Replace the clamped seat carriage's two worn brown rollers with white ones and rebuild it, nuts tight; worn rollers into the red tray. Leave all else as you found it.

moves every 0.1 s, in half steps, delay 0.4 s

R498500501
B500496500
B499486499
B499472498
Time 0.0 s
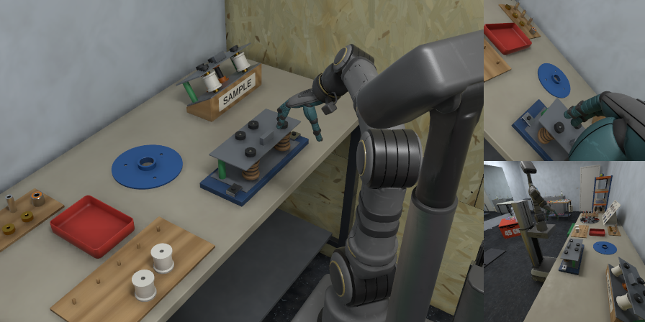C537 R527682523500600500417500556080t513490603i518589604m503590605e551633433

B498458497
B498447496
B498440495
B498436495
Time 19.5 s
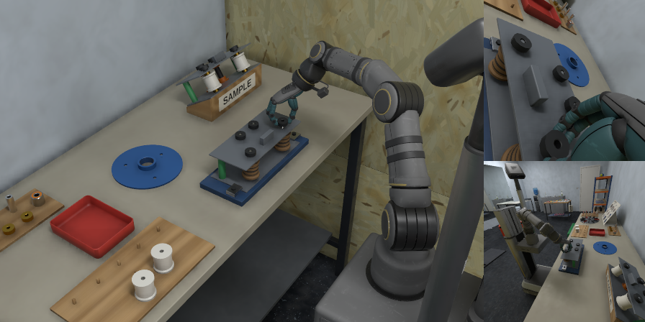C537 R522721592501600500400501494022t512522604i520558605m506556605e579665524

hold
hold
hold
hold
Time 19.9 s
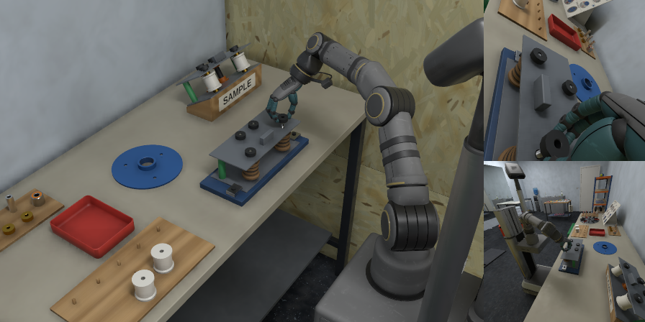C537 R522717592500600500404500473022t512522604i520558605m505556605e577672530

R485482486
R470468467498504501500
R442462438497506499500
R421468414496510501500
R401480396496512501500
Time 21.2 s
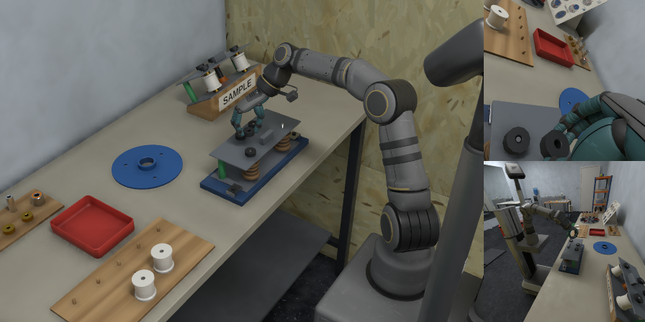C537 R497712565500600496401500484022t512522604i520558605m505556605e572659515

R403572395496518501500t502519494i499490497m500491496
R411590403496516501500t502522493i499489497m500490496
R421604414496514501500t503523492i499488497m500489496
R440612435496512501500
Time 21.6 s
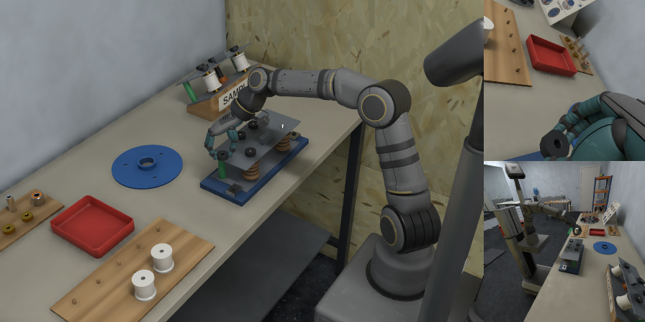C537 R480718547500600493400499494022t512522604i520558605m505556605e567656509

R459610455497510502500
R477592474498508501500
R489568488t502517495i498491498m500492497
R498540497t501506499i499497499m500497499
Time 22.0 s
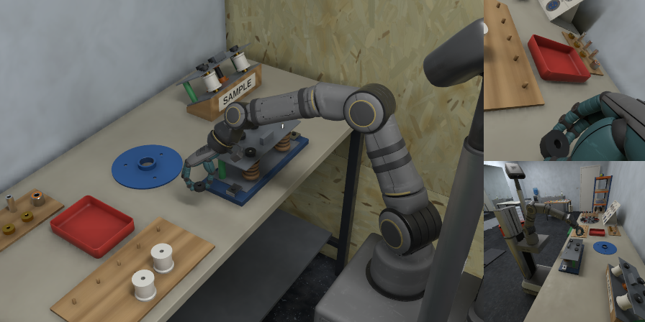C537 R466732533499600491400500503022t511522604i520558605m505556605e560658508

R500520500t500499500i500501500m500501500
Rt500499500m500501500
Rt500499500i500502500m500502500
Rt500498500i500503500m500502500
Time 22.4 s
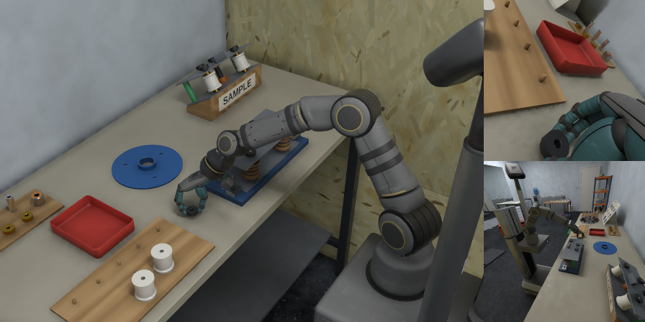C537 R462745529499599490400499507022t511522604i520558605m505556605e554662510

Rt500495500i500506500m500506500
Rt501494500i500504500m500507500
Rt501496500i500502500m500508500
Rm501506500
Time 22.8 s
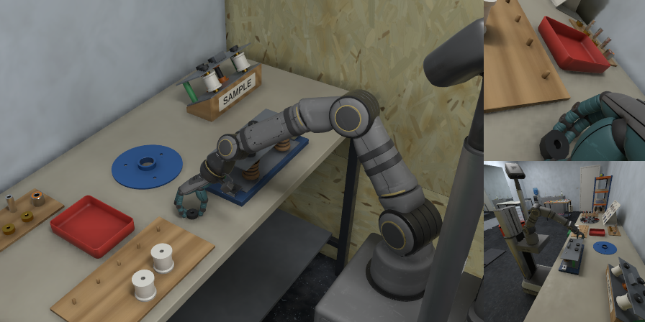C537 R462747528499599490400499507026t511520604i520560605m505558605e553663511

hold
hold
hold
R501470502500504500500m500500501
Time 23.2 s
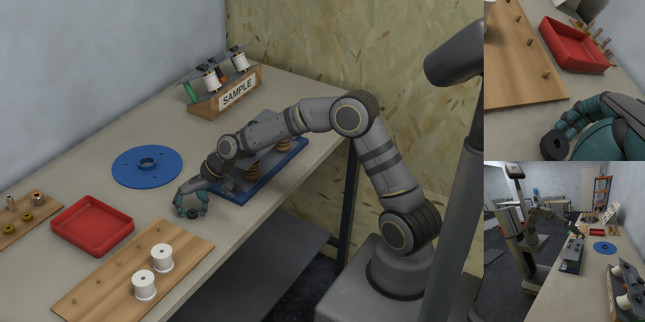C537 R462748528499599490400499507037t512515604i520564605m505564605e553663511

R505438507500512500500t501499500
R517402527502532499500m500499500
R533382550502554496500m500498500
R550382580502576496500i500501500
R563390602502592496500
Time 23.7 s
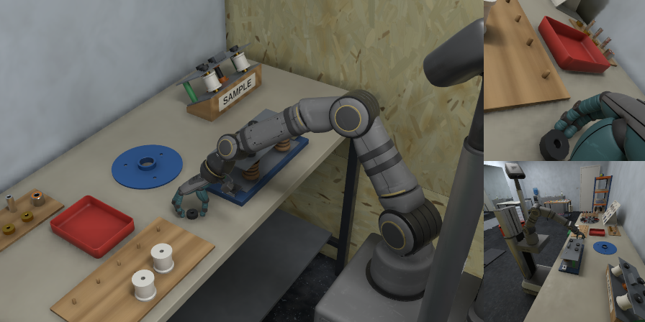C537 R462747529499599490400499507038t512515604i520564605m506567605e554663510

R572406618504602495500
R577420625504608495500
R579434628505610494500
R580444632505610494500
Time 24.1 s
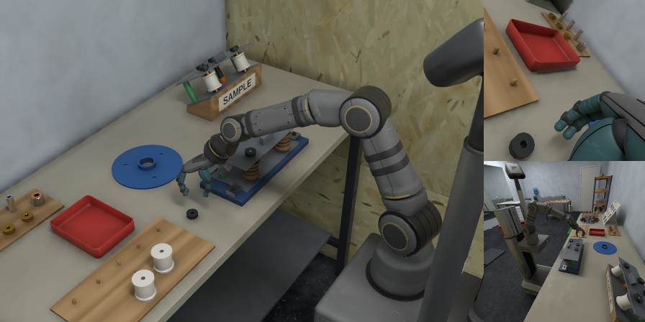C537 R466732534498600491404501529038t513514604i520564605m506565605e558656501

R583454637505610494500
R586464642505610494500
R589476645507606493500
R588490644506600491500
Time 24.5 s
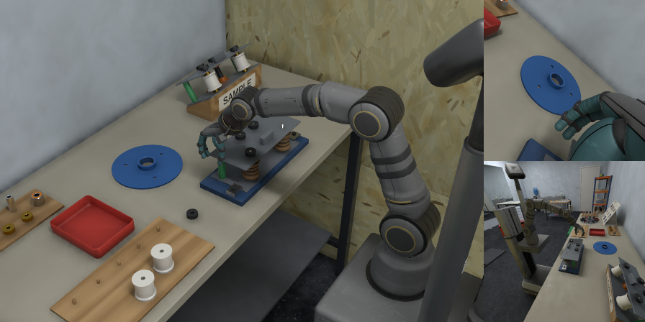C537 R477719552497600494433503574038t513514604i520565605m506565606e560653493

R579512628504584492500
R563530602504566495500
R541530566503542498500
R522522536
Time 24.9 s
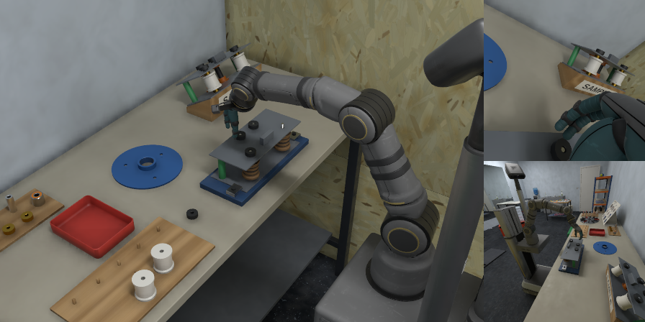C537 R490712573497600497484502599038t513514604i520565605m506565606e555655496

hold
R503504505
hold
hold
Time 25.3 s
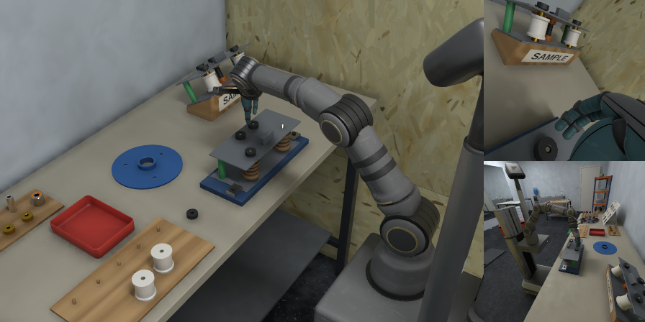C537 R501715590500600499523501597038t513514604i520565605m506565606e547663504

R500514500500506500500
R502528499500510500500
R502540499499512498500
R503540501t500503500i500497500m500497500
R501530502t500505500i500495500m500494500
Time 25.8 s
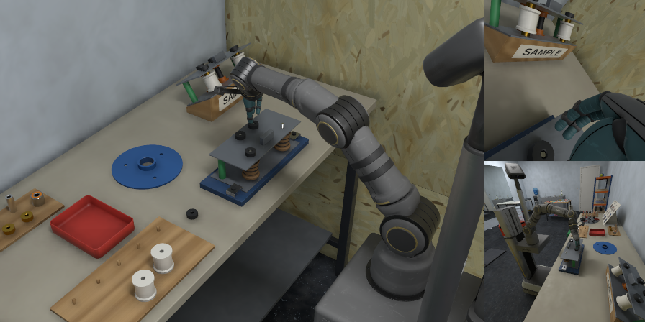C537 R502716592500600500527500596038t513514604i520565605m506565606e546664505

hold
Rt500504500i500495500m500494500
Rt500504500i500495500m500494500
Ri500495500m500494500
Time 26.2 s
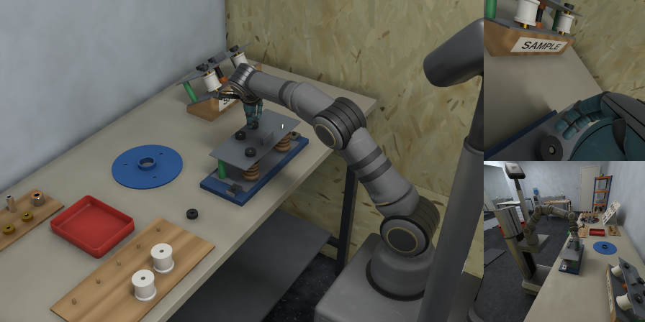C537 R502721592500600500532500595038t513514604i520565605m506564606e545666505

Rt500499500i500495500m500499499
Rt500505499i499497499m499496498
Rt501518495i498492497m499491496
Rt502529490i498488496m499486494
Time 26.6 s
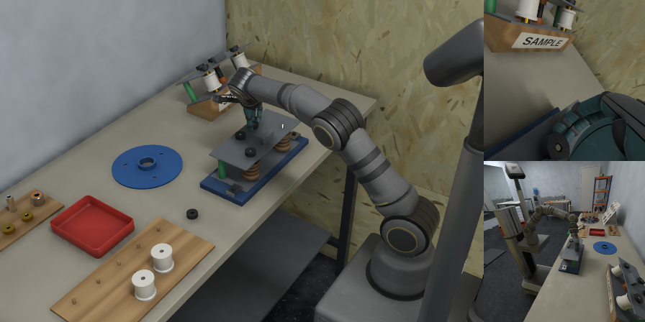C537 R502723592501600500533500595028t513518604i520559605m506558606e544666505

Rt502523493i499490497m500488496
R500498500500498500500i499489497
R500498500500496500500
R500498500500490500500
R500500500500484500500t501523492m499488495
R502500499501472502500t502526490i498487496m499486494
R503498501501460502500t502529488i497486495m499485493
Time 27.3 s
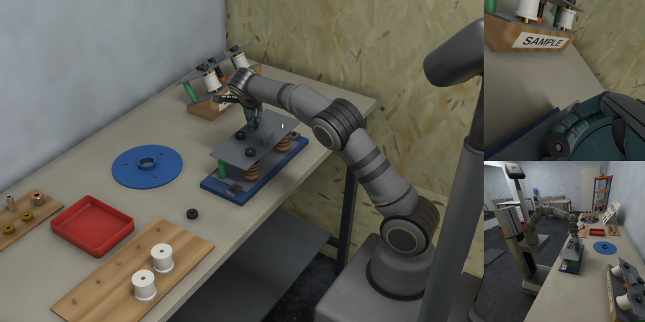C537 R502723592501600500533500595022t513521604i521556605m505556605e544666505

R503498501500450500500t501530488i497485495m500484493
R504498502500442500500i497484495
R504498502500436500500t498529488m500485494
R503498501500434500500
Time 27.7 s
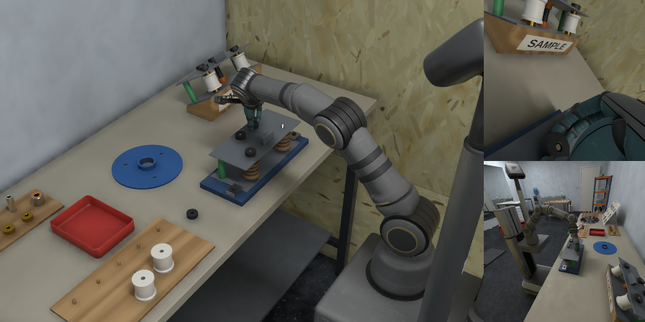C537 R502723592501600500526500597022t514521604i521556605m505556605e546665505

R501498502500434500500t493530487m499487494
R498498501500434500500
R498498501500432500500t491529488i499483494m500489495
R498498501500432500500t490529488
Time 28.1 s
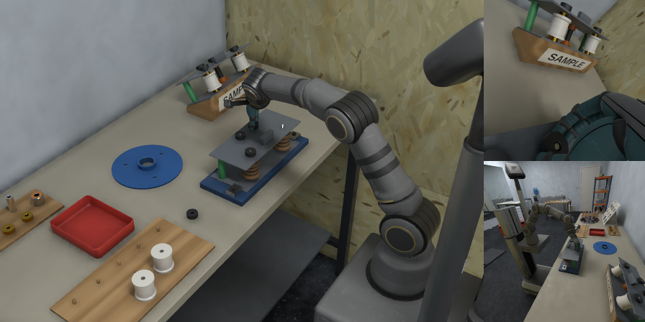C537 R503723592501600500498500600021t520521604i519556605m506554605e551661504

R498500501500436500500
R498500501500442500500t489529488
R501500502500458500500
Rt498529488i497485494m500485493
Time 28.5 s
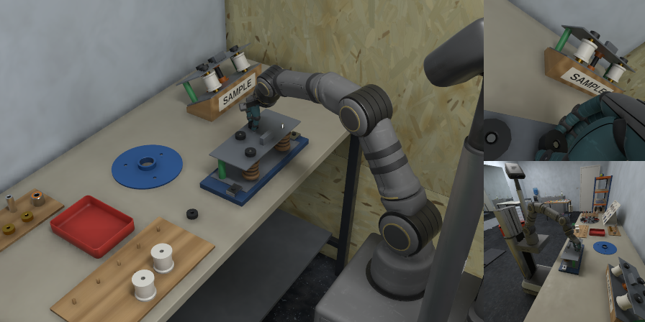C537 R503723592501600500465500594020t521522604i519557606m504552605e558658506

hold
Rt505528489i497486495m499484493
hold
Rt507528489
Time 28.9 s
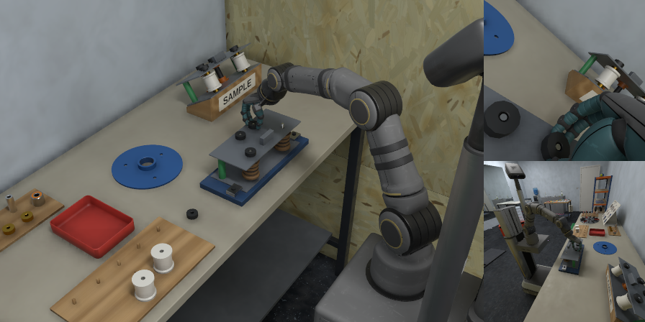C537 R502723592500600500438500578021t509522604i521555605m505556605e564658510

Rt505522493i498490497m498488495
Rt501508498i499496499m500496498
Rt499500500i500501500m501500500
Rt499499500m501501500
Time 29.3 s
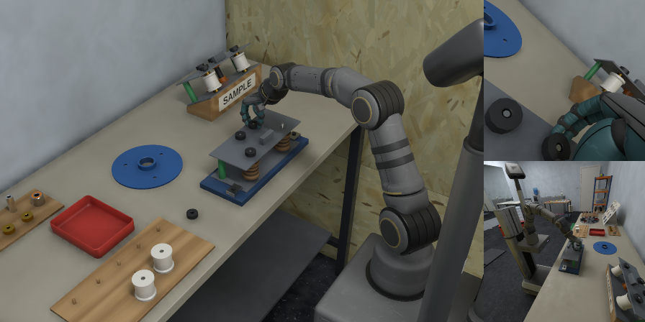C537 R502723592500600500434500575021t506522603i521555605m507556605e565659511

Rt499499500i500502500m500502500
Rt499498500i500502500m500502500
Rt500497500i500503500m500504500
Rm500503500
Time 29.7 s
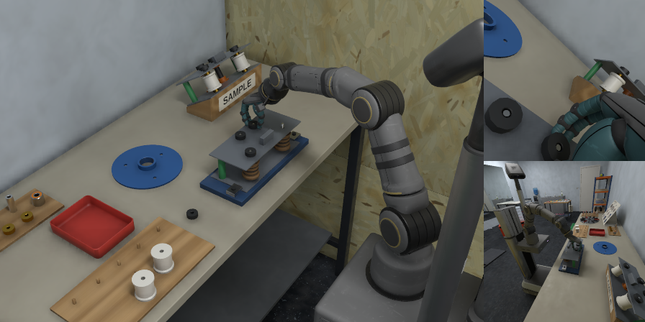C537 R502723592500600500434500575023t507521604i521556605m507557605e565659511

R496498501500498500500
R467498494500486500500t502499500i499500500
R447498493500476500500t504500500m499500500
R477500523500486500500t505500501
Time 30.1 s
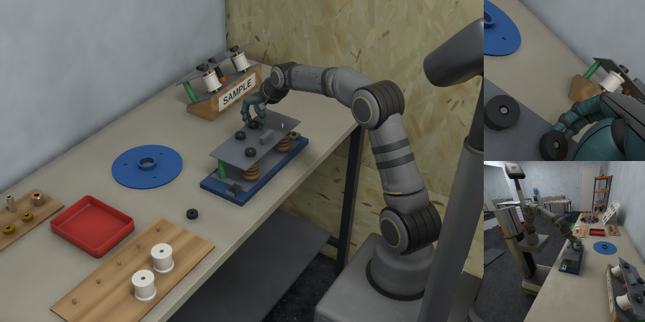C537 R503723592500600500434500575028t506519604i521559605m507559606e565659511

R529500553500504500500t506504501
R568500538501518502500t505509500
R577500498501518502500t500514499
R526500443500502500500t499512499
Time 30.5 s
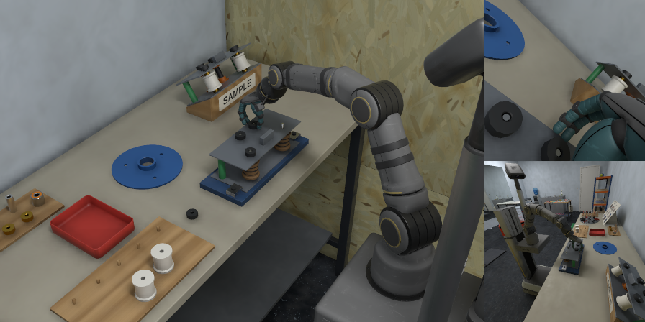C537 R500723592501600500430501572034t506514604i521560605m507561606e564660513

R468498415500486500500t499503500m500499500
R426500446499478498500t499499500
R418502494497480499500
R471502549497496499500t500498500i500494499
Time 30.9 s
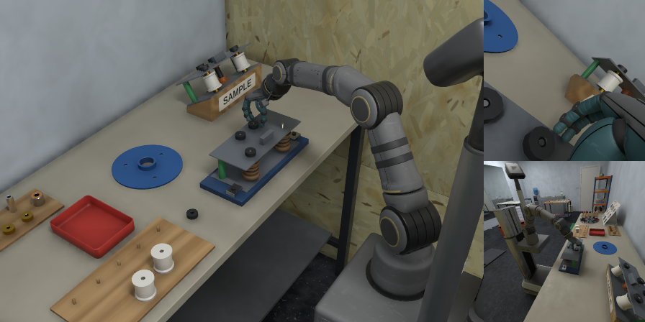C537 R505723596500600500433500574032t513516605i520560605m506561606e566660514

R534500584500514500500i500499500m500497499
R576500554500522500500
R584500505503520501500
R532500451501502502500t491510499m500501500
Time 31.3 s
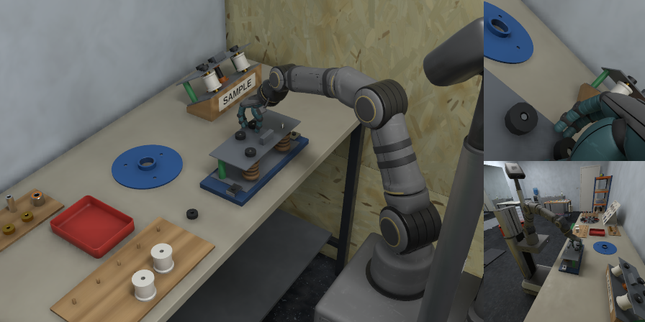C537 R501723588500600500429500570032t512519604i520563605m505565606e565658511

R467500418500486500500t497504499
R426498446500478500500t499501500
R418502494499478498500i500491499
R470502548499494498500i500493499m500493499
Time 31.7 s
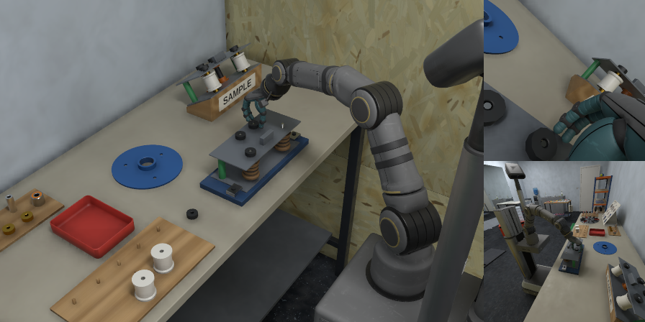C537 R503723596501600500432501574036t517512605i520560605m506560605e566660514

R533500582500512500500t501500500i500498500
R575500552500522500500
R584498505500520500500t494505499i500501500
R532500451500504500500t492510499
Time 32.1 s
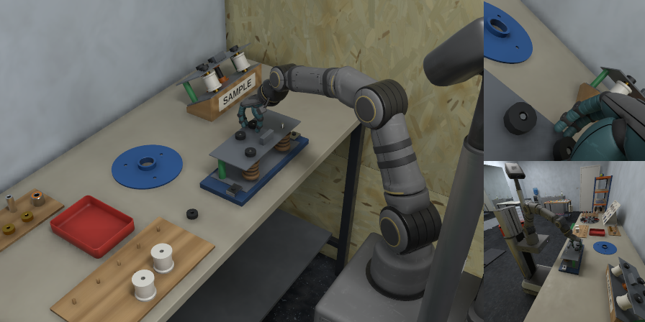C537 R499723588500600500428500569032t512518604i520562605m506563606e565658510

R467500418500486500500t496504500
R425500448500478500500t499501500e489502498
R418502494500478500500i501491499e473530535
R470502548499496498500i500493500e482540551
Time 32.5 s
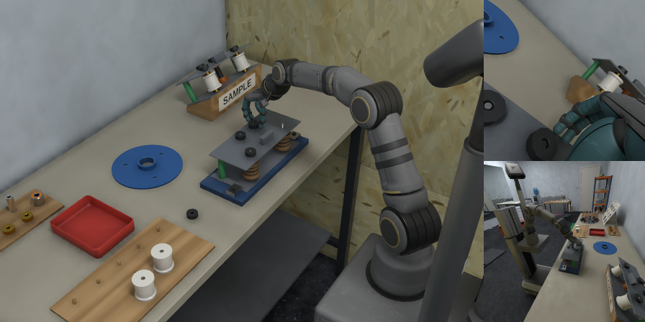C537 R505723596500600500433500574033t515515605i520560605m505560605e566660513

R533498582500512500500i500498500e498532546
R575498552500522500500
R584498505501520502500i500501500
R532500451501504502500t491509500
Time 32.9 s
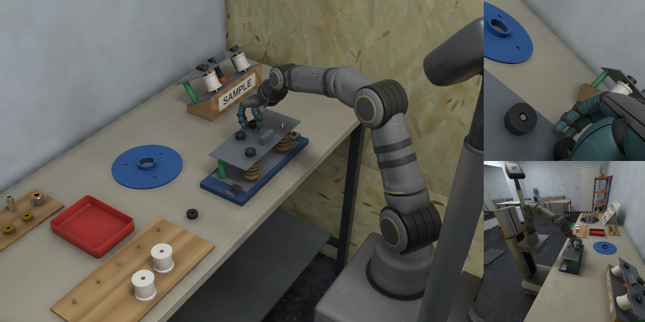C537 R499723588500600500428500569031t512518604i520562605m505563606e565658511

R467500418500486500500t497504500
R426500446500478500500t499501500
R418502494499478498500i501491499
R473502548499494498500
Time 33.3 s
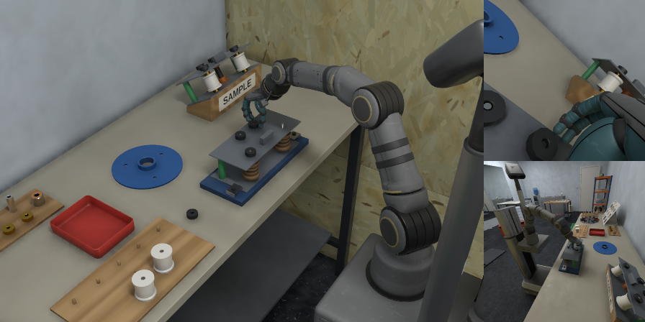C537 R505723596500600500433500574033t515515605i520560605m505560605e566660514

R533500582500512500500i500499500
R575500552500522500500
R584498505500520500500
R532500451500504500500t491510499
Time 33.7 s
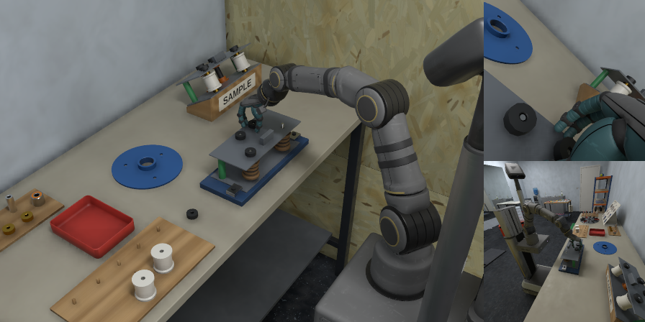C537 R499723588500600500428500569031t512518605i520562605m505563606e566658511

R467500418500486500500t497504499
R425500448500478500500t500501500
R416500488499478498500i501491499
R465502517499492498500i500493499
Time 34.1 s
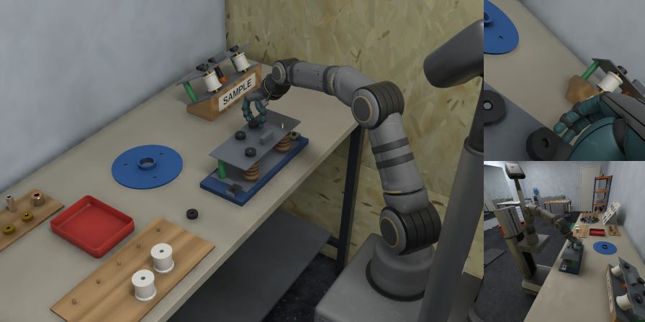C537 R505723596500600500433500574033t515515605i520561605m505560605e566660514

R519500531500506500500i500498500
R540500523
Ri500501500
R516498506500504500500
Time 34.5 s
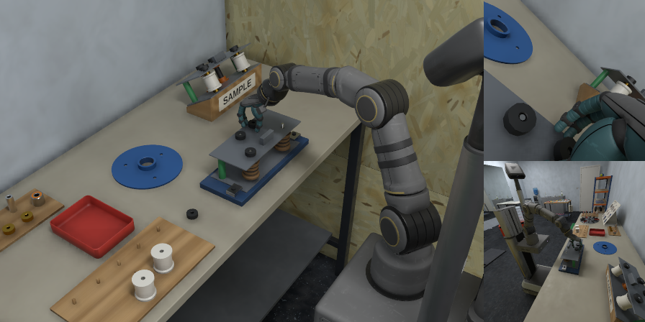C537 R499722588500600500428500569031t512518604i520562605m505563606e566658511

hold
hold
hold
R469500494500492500500
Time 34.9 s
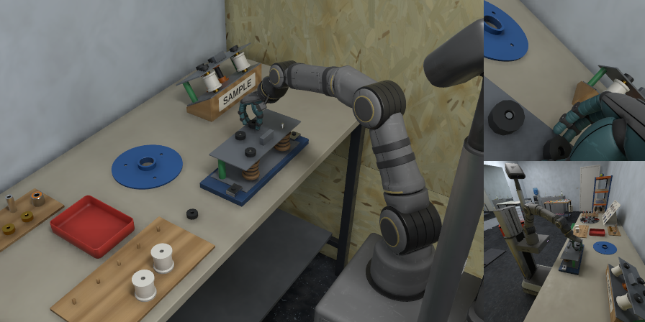C537 R501722592500600500430500571030t514517605i520560605m505560605e566659512

R449500497500488500500
R477500526500496500500
R529498556500512500500
R572498540501520502500t500506499
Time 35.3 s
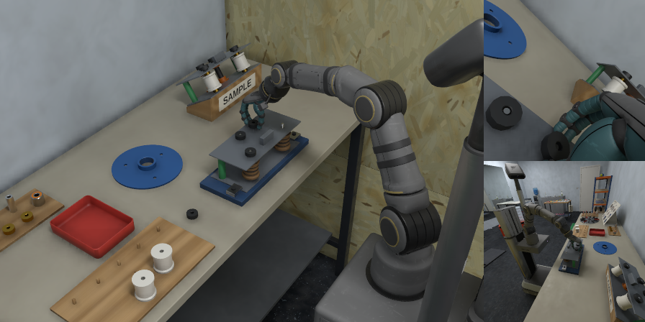C537 R502722592501600500430500572030t513518605i520561605m505560605e566659512

R582500502501520502500t494510499
R530500448501502502500t492514498
R468500415500486500500t498504499
R426498446500478500500t500499500
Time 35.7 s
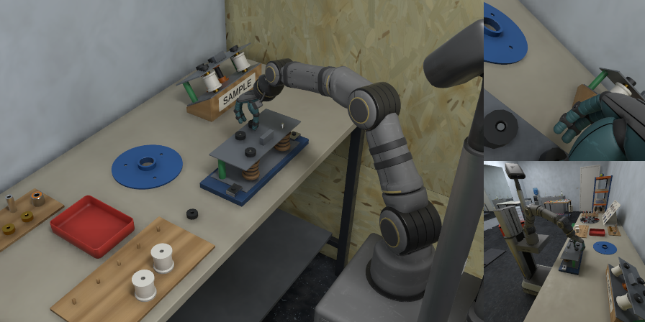C537 R500722594501600499430501571039t520508605i520561605m505560605e564661515

R418500494499480498500i501491500
R471502549499496498500
R534500584500514500500i500498500
R575500552500522500500
